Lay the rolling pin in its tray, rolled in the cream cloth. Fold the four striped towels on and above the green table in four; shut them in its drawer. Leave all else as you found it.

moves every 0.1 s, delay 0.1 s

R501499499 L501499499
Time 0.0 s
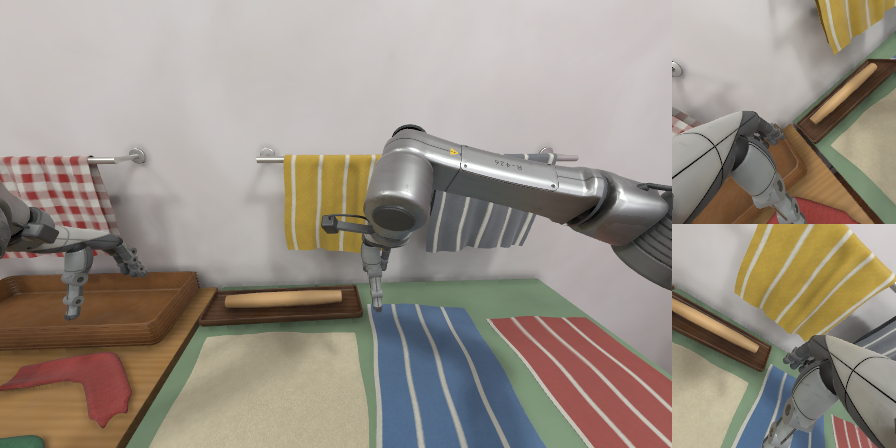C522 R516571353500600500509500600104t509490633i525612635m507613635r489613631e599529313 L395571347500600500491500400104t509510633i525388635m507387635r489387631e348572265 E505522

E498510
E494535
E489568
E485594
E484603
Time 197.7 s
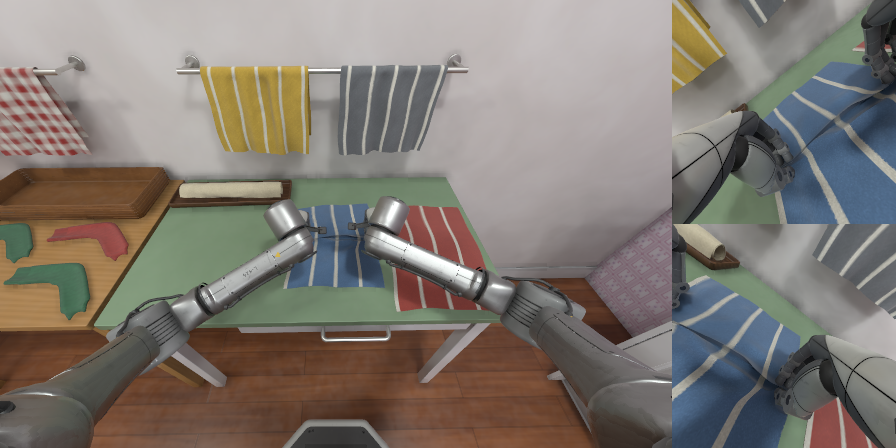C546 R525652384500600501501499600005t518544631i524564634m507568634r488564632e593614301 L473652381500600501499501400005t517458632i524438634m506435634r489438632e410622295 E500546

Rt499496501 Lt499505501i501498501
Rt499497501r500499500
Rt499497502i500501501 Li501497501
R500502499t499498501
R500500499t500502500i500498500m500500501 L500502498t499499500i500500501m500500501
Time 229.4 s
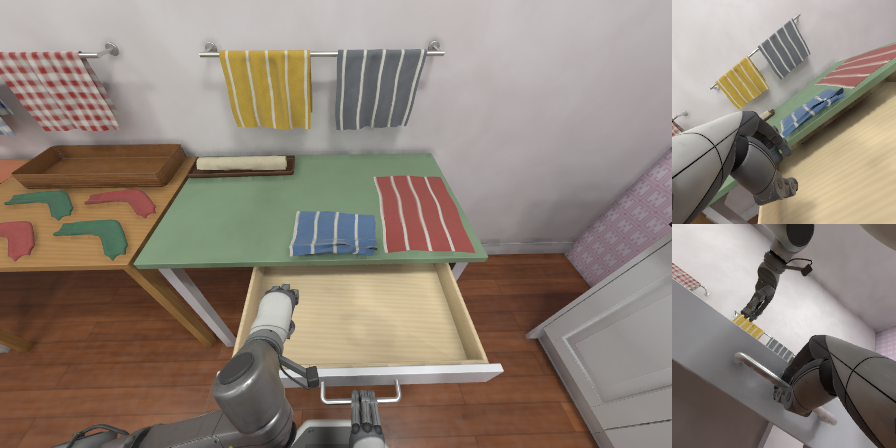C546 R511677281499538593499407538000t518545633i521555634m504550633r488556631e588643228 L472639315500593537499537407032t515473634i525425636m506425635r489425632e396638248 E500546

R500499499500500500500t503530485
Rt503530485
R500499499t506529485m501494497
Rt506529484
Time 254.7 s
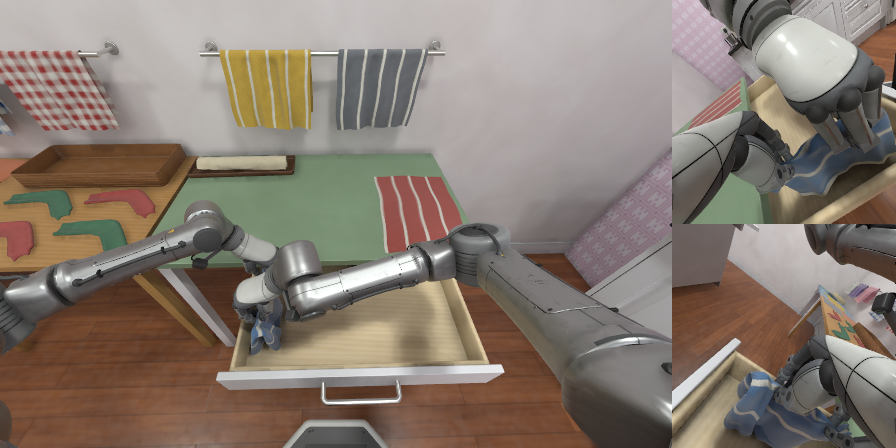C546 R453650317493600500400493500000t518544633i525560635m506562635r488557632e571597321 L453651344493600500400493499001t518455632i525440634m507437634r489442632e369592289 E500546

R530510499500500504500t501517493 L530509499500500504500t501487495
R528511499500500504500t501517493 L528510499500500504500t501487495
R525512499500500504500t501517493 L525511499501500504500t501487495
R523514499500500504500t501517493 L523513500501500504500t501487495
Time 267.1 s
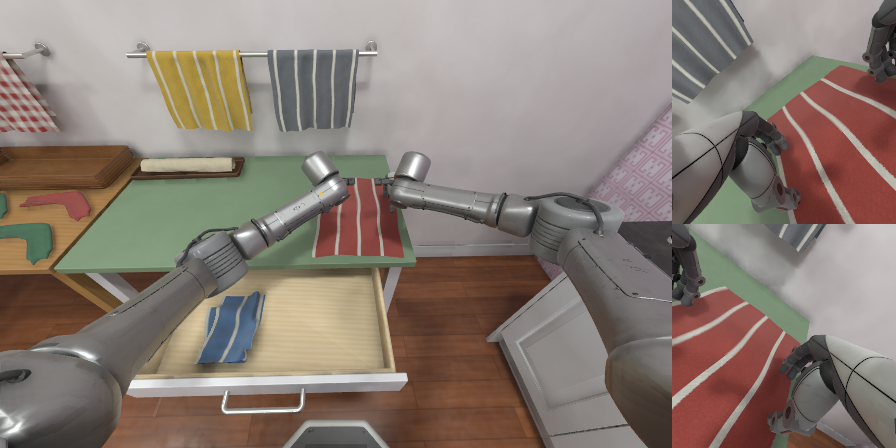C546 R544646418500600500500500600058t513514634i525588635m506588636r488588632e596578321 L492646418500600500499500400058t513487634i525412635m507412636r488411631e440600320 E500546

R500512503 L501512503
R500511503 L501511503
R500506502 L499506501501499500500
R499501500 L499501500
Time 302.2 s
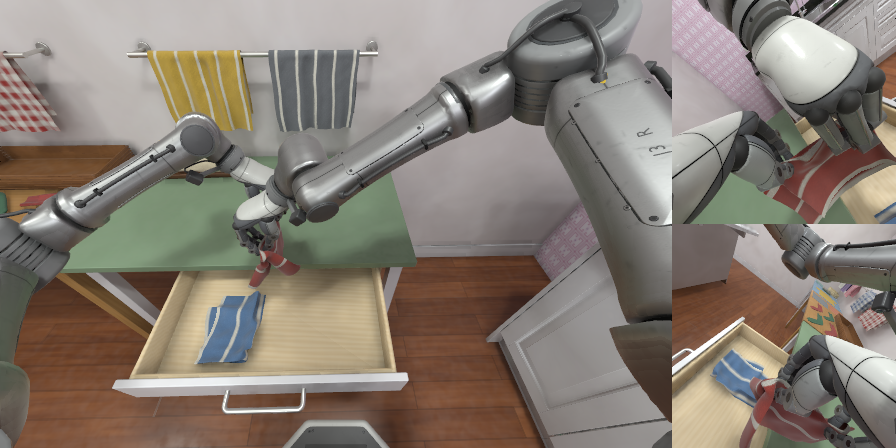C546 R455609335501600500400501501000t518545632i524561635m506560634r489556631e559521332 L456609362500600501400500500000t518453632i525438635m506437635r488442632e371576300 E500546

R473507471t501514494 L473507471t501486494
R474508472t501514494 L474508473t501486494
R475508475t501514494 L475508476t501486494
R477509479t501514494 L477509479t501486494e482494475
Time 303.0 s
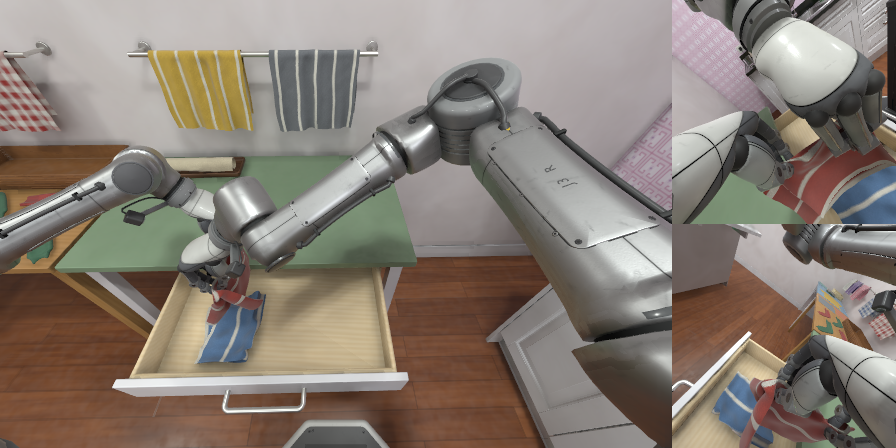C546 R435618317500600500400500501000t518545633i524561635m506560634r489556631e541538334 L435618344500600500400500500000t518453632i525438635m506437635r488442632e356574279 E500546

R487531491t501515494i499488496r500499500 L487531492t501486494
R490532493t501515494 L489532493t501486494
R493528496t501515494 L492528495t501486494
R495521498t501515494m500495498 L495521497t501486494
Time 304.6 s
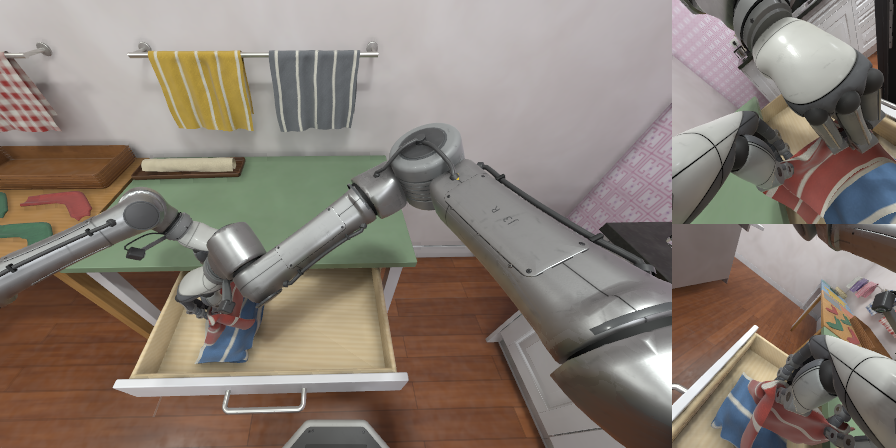C546 R429636314500600500400500501000t518545633i526561636m506560635r489555632e535554332 L429636341500600500400500500000t518453632i525438635m506437635r488442632e355581272 E500546

R501498499t501515494 Lt501486494
Rt501515494 Lt501486494
Rt501515494 Lt501486494
Rt501515494 Lt501486494
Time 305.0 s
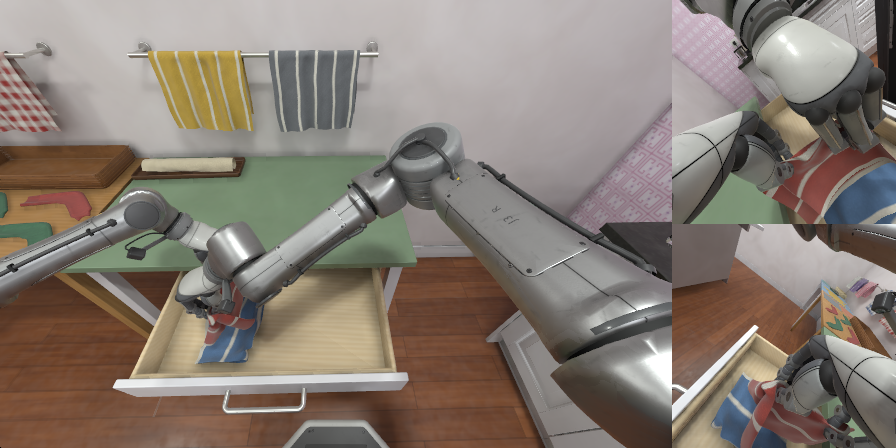C546 R429636314500600500400500501000t518545633i526561636m506560635r489555632e535554332 L429636341500600500400500500000t518453632i525438635m506437635r488442632e355581273 E500546

Rt501515494 Lt501486494
Rt501515494 Lt501486494
Rt501515494 Lt501486494
Rt501515494 Lt501486494
R504499499t501515494 L504499499t501486494
R508499499t501515494 L508499499t501486494
R514498499t501515494 L513498499t501486494
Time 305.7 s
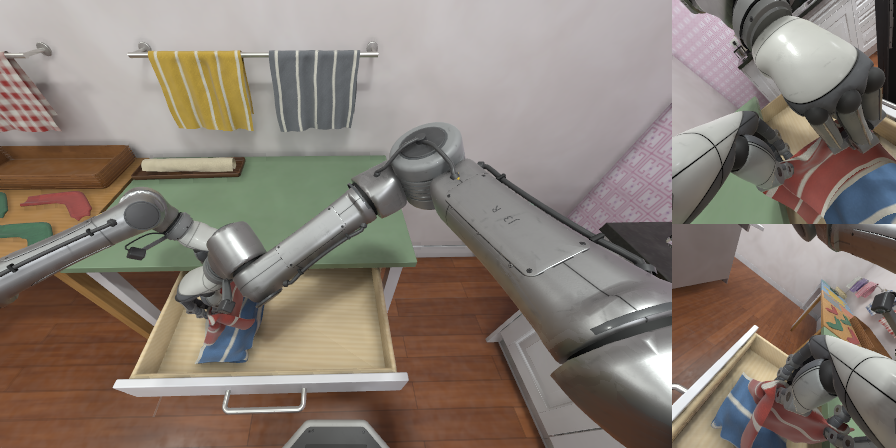C546 R429636314500600500400500501000t518545633i526561636m506560635r489555632e536554333 L430636341500600500400500500000t518453632i525438635m506437635r488442632e355581273 E500546

R519498498t501515494 L518498499t501486494
R524498497t501515494 L523497498t501486494
R527498498t501515494 L527497498t501486494
R529498499t501515494 L529497499t501486494
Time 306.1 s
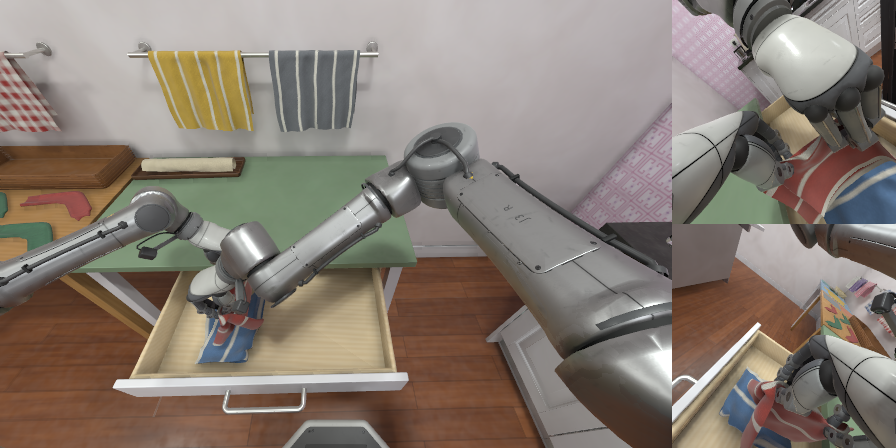C546 R437635314500600500400500501000t518545633i526561636m506560635r489555632e545554334 L437636341500600500400500500000t518453632i525438635m506437635r488442632e358584277 E500546

R529499499t501515494 L529498498t501486494
R529499498t501515494 L529498498t501486494
R528498498t501515494e522495501 L529499499t501486494
R528498498t501515494e523492501 L528499499t501486494
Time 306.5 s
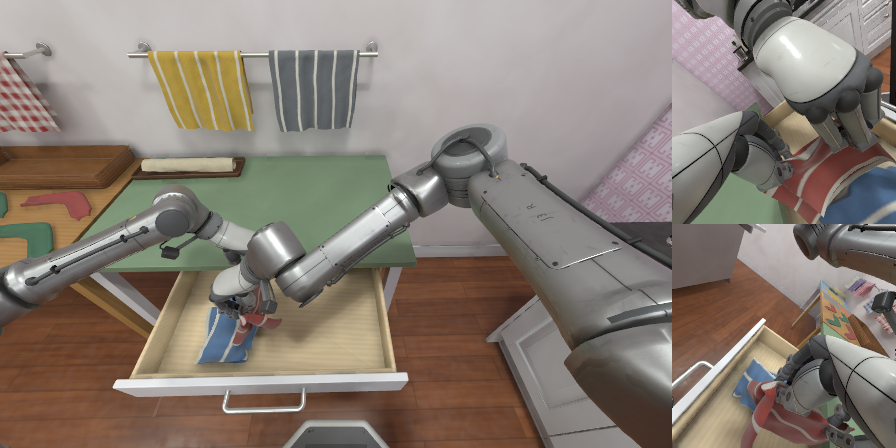C546 R448635314500600500400500501000t518545633i526561636m506560635r489555632e556554335 L448635341500600500400500500000t518453632i525438635m506437635r488442632e363588283 E500546

R528499498t501515494e524494500 L528499498t501486494
R529500498t501515494e526497499 L529499498500501500500t501486494
R529498499t501515494e526497498 L528498499t501486494
R529500499t501515494 L528499499t501486494
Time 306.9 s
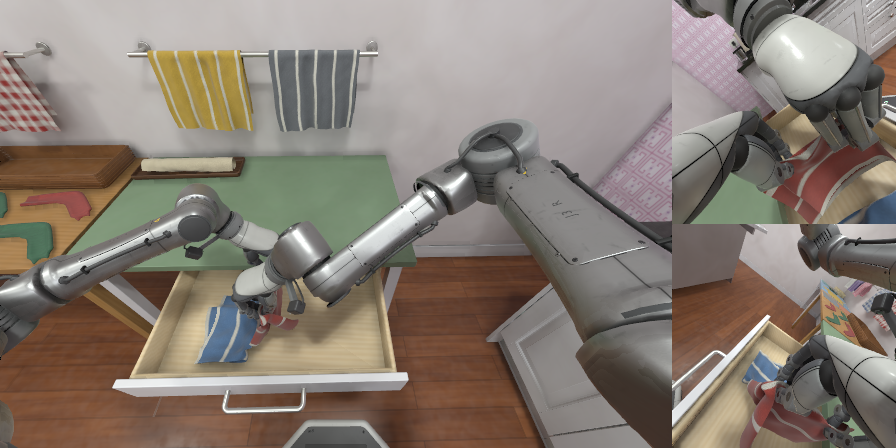C546 R460635314500600500400500501000t518545633i526561636m506560635r489555632e567554335 L460635341500600500400500500000t518453632i525438635m506437635r488442632e369592289 E500546

R529499499t501515494 L528499499t501486494
R529500499500499499500t501515494 L529499499501500499500t501486494
R531501499t501515494 L531500499t501486494
R533502499t501515494 L533501498500500499500t501486494
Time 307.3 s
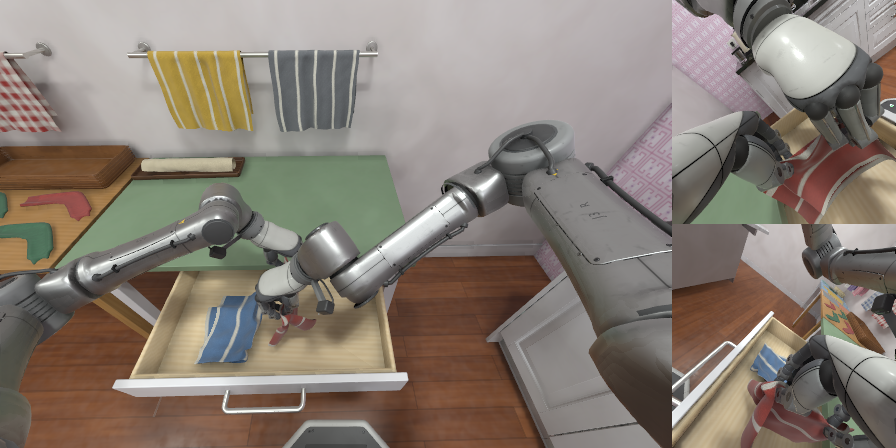C546 R471635314500600500400500500000t518545633i526561636m506560635r489555632e578552333 L471635341500600500400500500000t518453632i525438635m506437635r488442632e376596294 E500546

R535503498500500499500t501515494 L535502499500500499500t501486494
R535504498500500498500t501515494 L535504499t501486494
R533506499t501515494 L534506499501500498500t501486494
R528507499t501515494 L529507498t501486494
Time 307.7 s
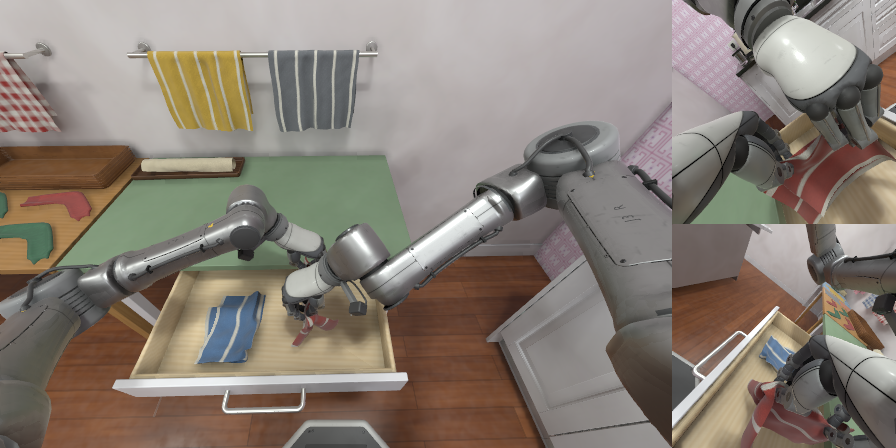C546 R485636313502600501400502500000t518545633i526561636m506560635r489555632e590552329 L485637341501600500400501501000t518453632i525438635m506437635r488442632e386601300 E500546

R523509499500500498500t501515494 L523508499500500498500t501486494
R514511499t501515494 L514511499500500498500t501486494
R505515499500500497500t501515494 L505515499500500497500t501486494
R497520499499500496500t501515494e486509505 L496520499501500496500t501486494
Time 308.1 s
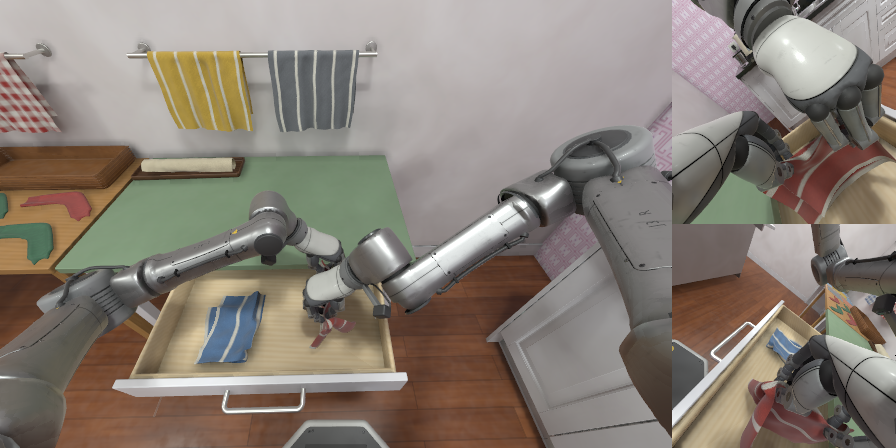C546 R493641314503600500400503500000t518545633i526561636m506560635r489555632e595554327 L493641341504600500400504500000t518453632i525438635m506437635r488442632e391605301 E500546

R491524499500500495500t501515494e478511508 L491524499501500496500t501486494
R486523499500500496500t501515494e475514508 L486524499500500496500t501486494
R483519499500500496500t501515494e473513508 L483519498500500496500t501486494
R479513499500500497500t501515494e470509508 L478513499500500497500t501486494
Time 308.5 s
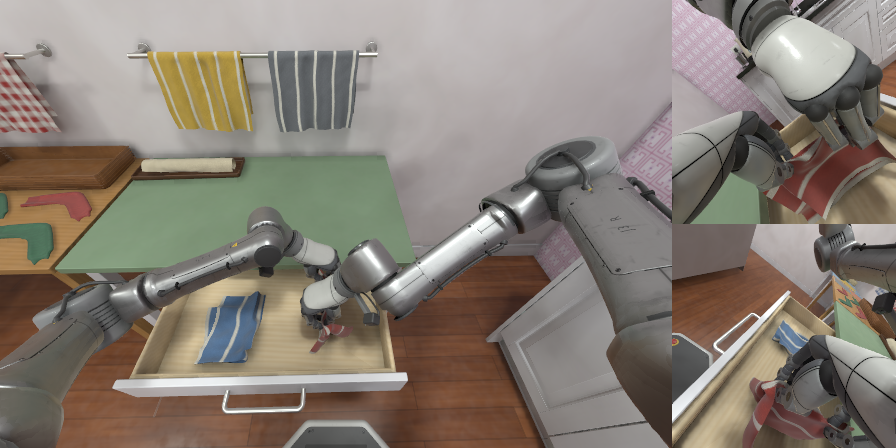C546 R489650313509600500400509500000t518545633i526561636m506560635r489555632e586559330 L490650341509600500400509501000t518453632i525438635m506437635r488442632e387609294 E500546

R475511499501500497500t501515494e467507508 L474511499500500497500t501486494
R472511499501500497500t501515494e465508507 L472511500500500497500t501486494
R471511499500500497500t501515494e464507506 L472511500500500497500t501486494
R473511499500500497500t501515494e466508504 L473512499500500497500t501486494
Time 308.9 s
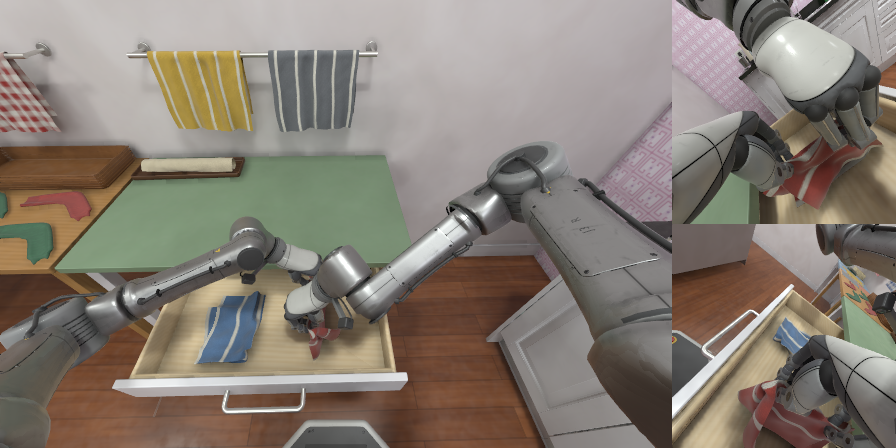C546 R479655314514599500401514500000t518545633i526561635m506560635r489555632e571562333 L479655341514599500401514501000t518453632i525438635m506437635r488442632e379608287 E500546

R475512499t501515494e468508502 L475512499t501486494
R477514499501500498500t501515494m500495498 L476514499500500498500t501486494
R478515499501500498500t501515494 L478515499500500498500t501486494
R479516499500500498500t501515494 L478517499500500498500t501486494
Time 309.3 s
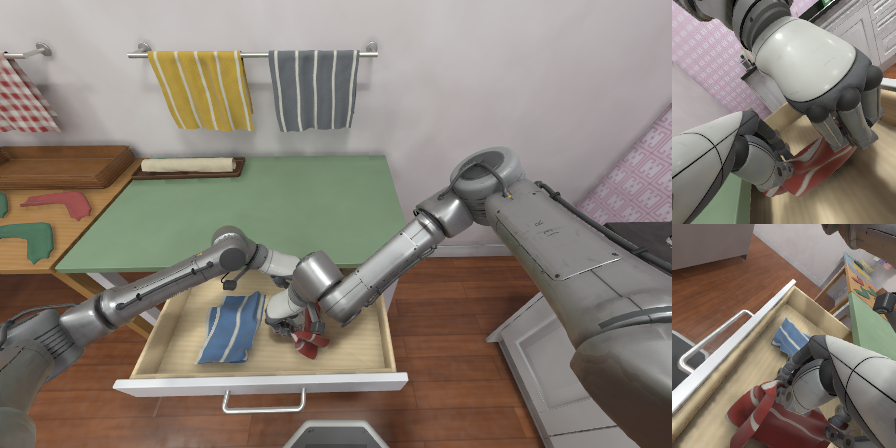C546 R469661314518598500402518500000t518545633i526561635m506560635r489555632e558565334 L469661341518598500402518501000t518453632i525438635m506437635r488442632e374607281 E500546

R478516499500500498500t501515494 L479516499500500498500t501486494
R478516499t501515494 L478516499500500498500t501486494
R478516499501500499500t501515494 L478515500t501486494
R479516499t501515494 L478516499500500499500t501486494
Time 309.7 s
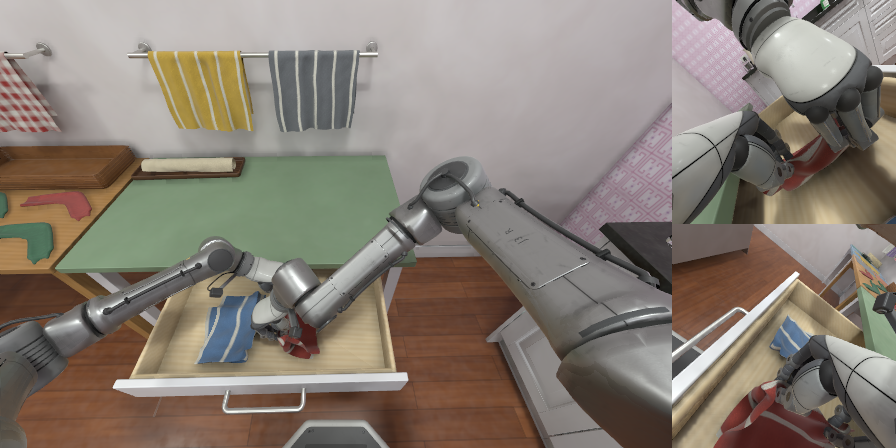C546 R460668314521598499402521500000t518545633i526561635m506560635r489555632e547570332 L460668341521598500402521501000t518453632i525438635m506437635r488442632e372607276 E500546

R479515499501500499500t501516494 L479516499t501486494
R480514499t501516494 L480514499t501486494
R481512499t501516494 L482512499500500500500t501486494
R486509499t501516494i497488496 L486509500t501486494
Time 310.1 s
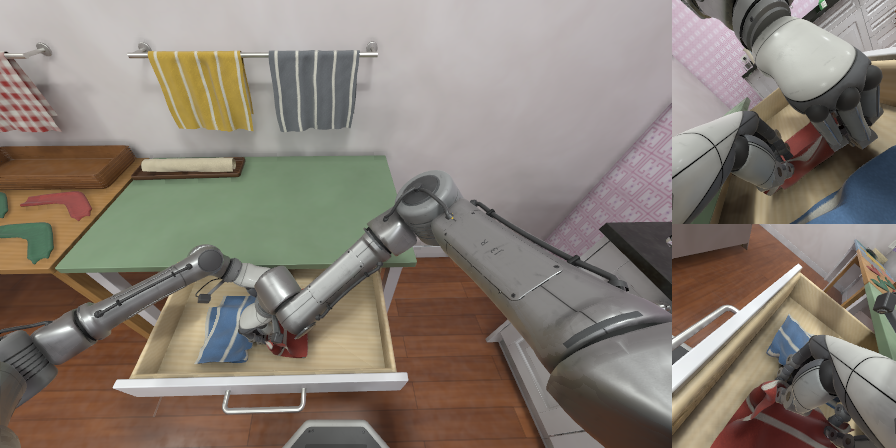C546 R451675314523597500403523500000t518545633i526561636m506560635r489555632e538575329 L451675341522598500402522501000t518453632i525438635m506437635r488442632e370608273 E500546

R490506499t501516494m500494498 L490507500t501486494
R495503499t501516493r500499500 L495503499t501486494
Rt501516493i498487495 L498501499t501486494
Rt501517493r500498500 L500499499t501486494
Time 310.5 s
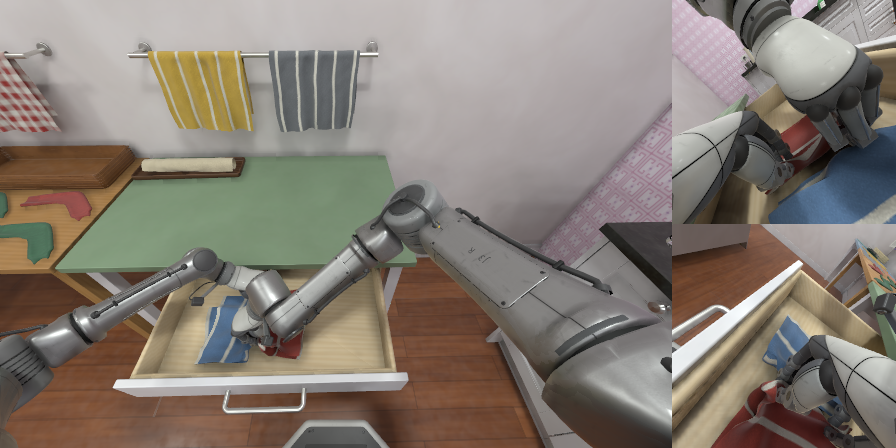C546 R447677314523597500403523500000t518545633i525561636m507559635r489555632e535577328 L447678341522598500403522501000t518453632i525438635m506437635r488442632e370608273 E500546

Rt501517493 Lt501486494
Rt501517493 Lt501486494
Rt501517493 Lt501486494
Rt501514495i498490496m499496498r500501500 Lt500489496i498509497r500499500
Rt499502498i499498498m500503499r500508500 Lt499500499i499502499m500499500r500493500
Rt498489500i500508499m500511500r500513500 Lt497513501i500493500m500493500r500488500
Rt497484501i500511500m500512500r500516499 Lt497517501i501490500m500491500r500488500
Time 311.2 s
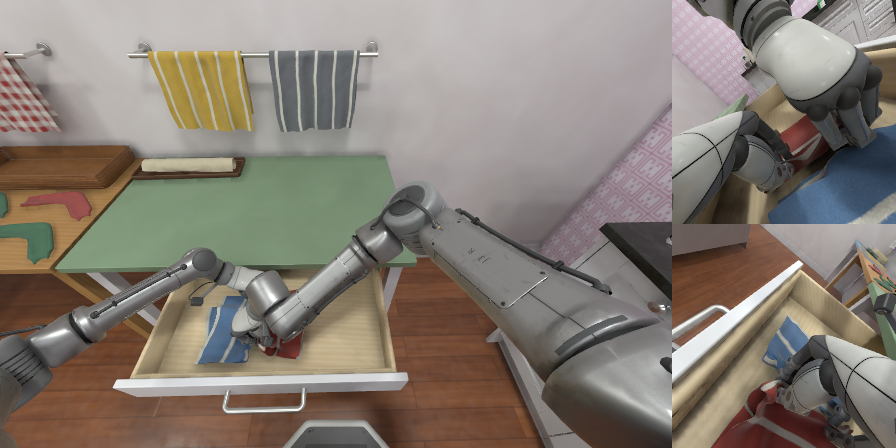C546 R447677314523597500403523500000t518544633i525561635m506561635r489558632e535577328 L447678341522598500402522501002t518455633i524438635m506436635r488438632e370608273 E500546

Rt497484502i500512501m500510501 Lt497517502i501489501r500492500
Rt499492501i500506501r500507500 Lt499508501i500495501r500496500
Li500499500
Rr500501500
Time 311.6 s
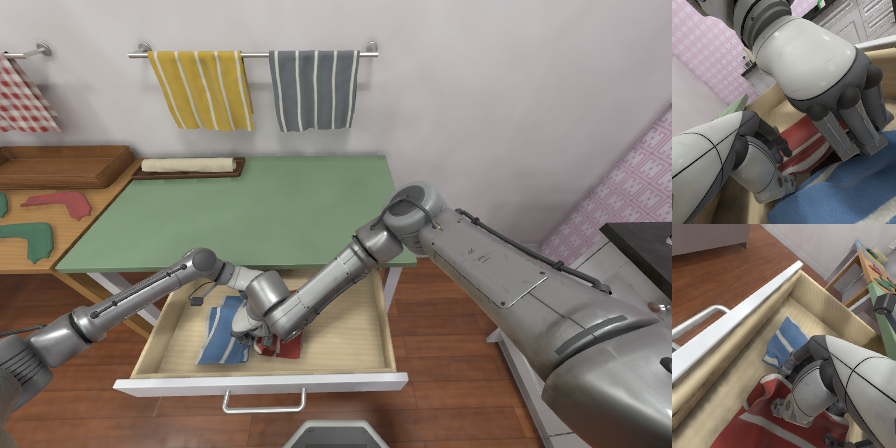C546 R447677314523597500403523500028t515529634i525573636m506572635r488573632e535577328 L447678341522598500402522501028t515472634i525427636m506428635r488427632e370608273 E500546

Lt500499500
hold
Rt500501500
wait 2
R496498499t500499500i500501500m500501500r500501500 L497497499t500501500i500499500m500499500r500499500
R492496499e488494499 L493495499500500499500t500502500i500498500m500498500r500498500
R488492498t500497500i500502500m500502500r500503500 L488491498t500503500i500498500r500497500
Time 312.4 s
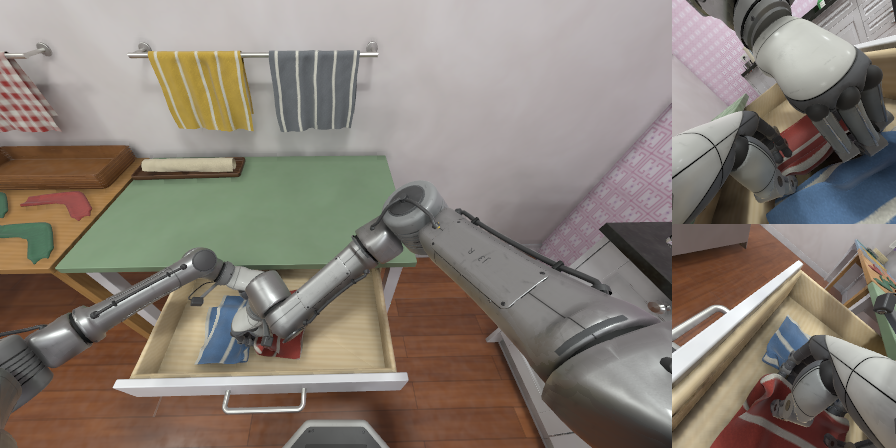C546 R446677314522597500403522500028t515529634i525573636m506573635r488573631e533576328 L446677341522598500402522501028t515471634i525427635m506427635r488427632e369607272 E500546

R487488498500501501500m500502500r500502500 L487488498500499500500
R486481498500501502500 L487481498500499502500
R489475498500500503500 L489475499501500503500
R494472499500500503500 L493471499501500503500
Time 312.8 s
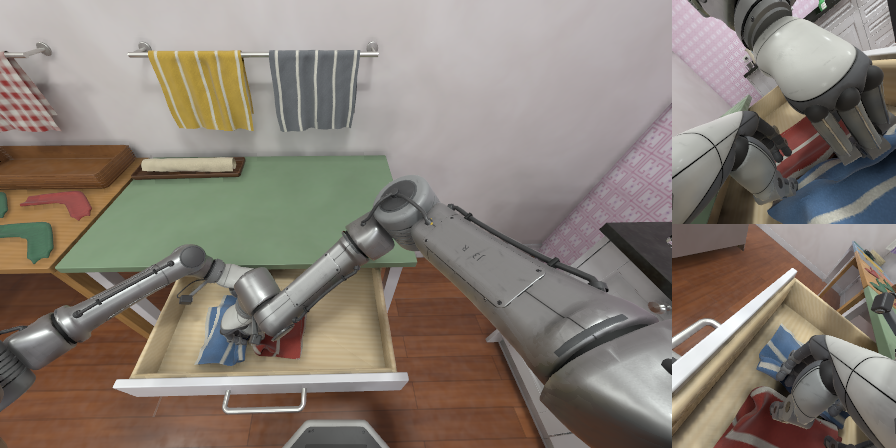C546 R441671313521598500402521501032t515526634i525575636m506575635r488575631e531572328 L441671340521598500402521500032t515474634i525426635m506426635r488424632e365602270 E500546

R498471499500500504500 L498471499500500503500
R501471499500500504500 L501471499499500504500
R502471499500500504500 L502471499499500504500
R502471500500500503500e508480506 L502471499500500504500
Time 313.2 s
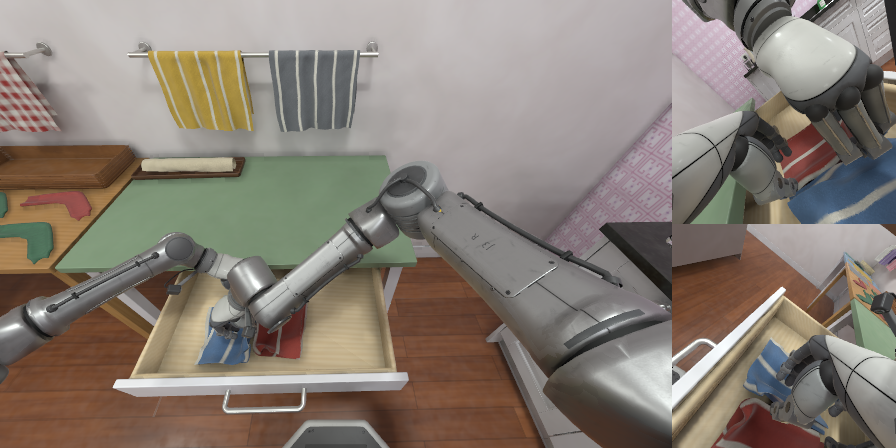C546 R439660313516599500401516500032t515526634i525575636m506575635r488575631e535566331 L439660340516599500401516500032t515474634i525426635m506426635r488424632e361595271 E500546

R502471499500500503500 L502471499500500503500
R502471499500500503500 L501470499500500503500
R502471499500500503500 L502470499500500503500
R502473499500500503500 L502473499500500503500
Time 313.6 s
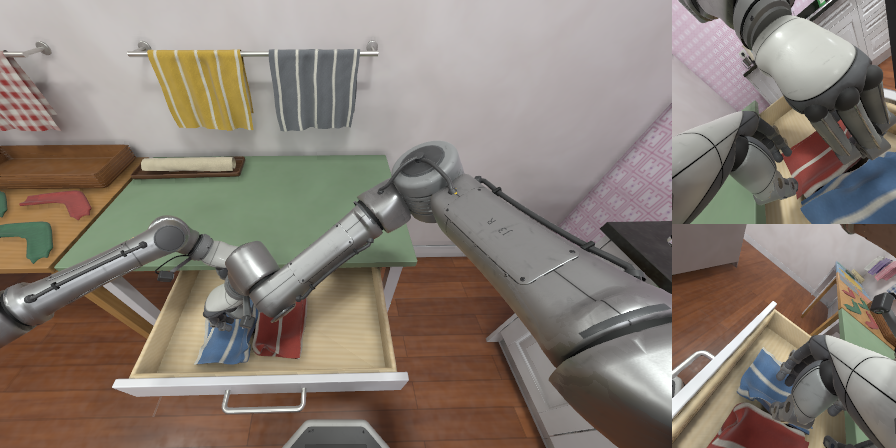C546 R440648313511599500401511501032t515526634i525575636m506575635r488575631e539558333 L439647340511599500401511500032t515474634i525426635m506426635r488424632e358589273 E500546

R502475499499500503500 L502476499500500503500
R502481499499500502500 L502481499e498487506
R501486499500500502500 L502486499500500501500
L501492499500501501500
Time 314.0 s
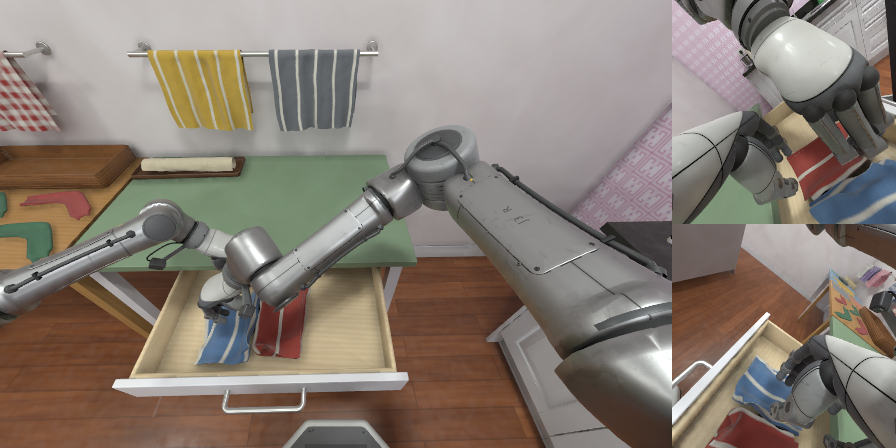C546 R440639313508600500400508501032t515526634i525575636m506575635r488575631e541554334 L440639340508600501400508500032t515474634i525426635m506426635r488424632e357584275 E500546

R502498499 L501497499
hold
hold
hold
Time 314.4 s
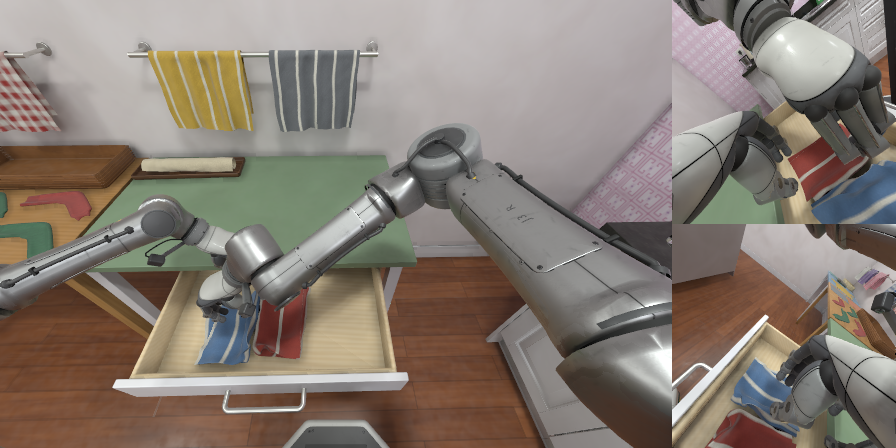C546 R440638313507600500400507501032t515526634i525575636m506575635r488575631e542555334 L440638340507600500400507500032t515474634i525426635m506426635r488424632e357583275 E500546

B505502500
B514504500
B525508499
B535511499
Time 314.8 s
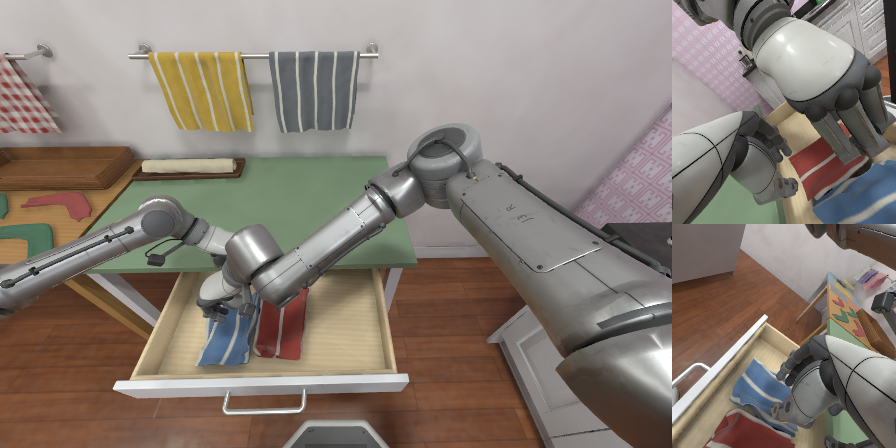C545 R440638314507600500400507501032t515526634i525575636m506575635r488575631e541555337 L440638341507600501400507500032t515474634i525426635m506426635r488424632e356584279 E500546

B543514499
B549515500
B553517499
B555518499
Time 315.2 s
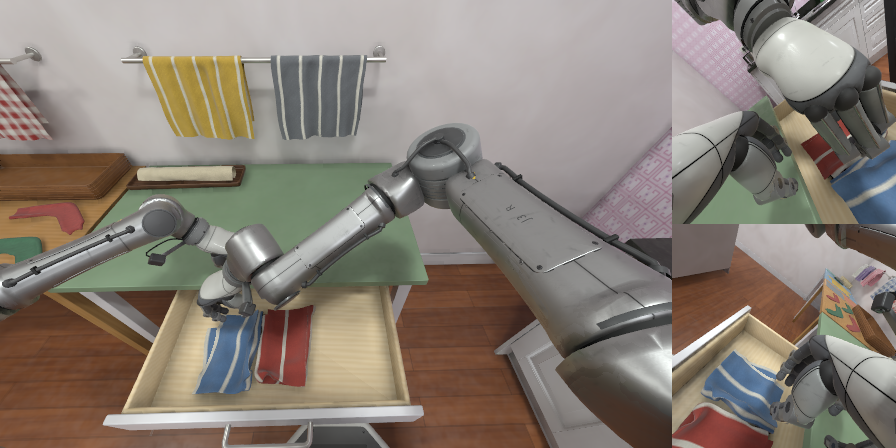C546 R440638314507600500400507501032t515526634i525575636m506575635r488575631e541554337 L440638341508600500400508500032t515474634i525426635m506426635r488424632e356583278 E500546

B555518499
B552516499
B548515499
B541513499
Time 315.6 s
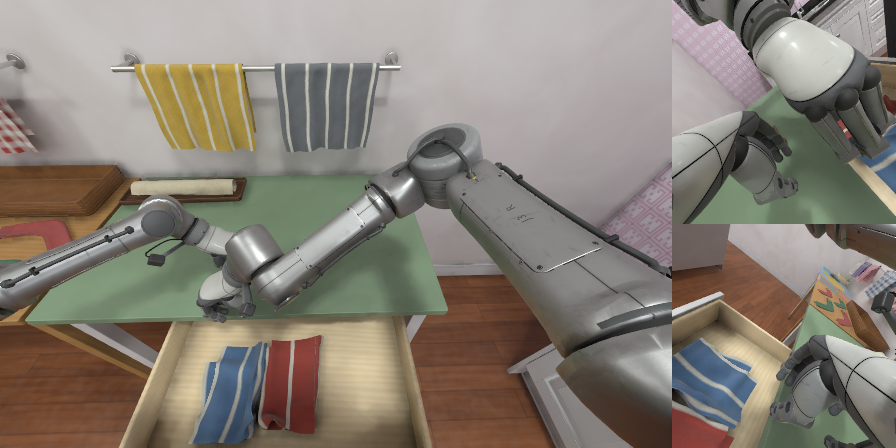C546 R440638313507600500400507501032t515526634i525575636m506575635r488575631e542554335 L440638340508600500400508500032t515474634i525426635m506426635r488424632e357583277 E500546

B533510500
B522507500
R501498497 B512504500
hold
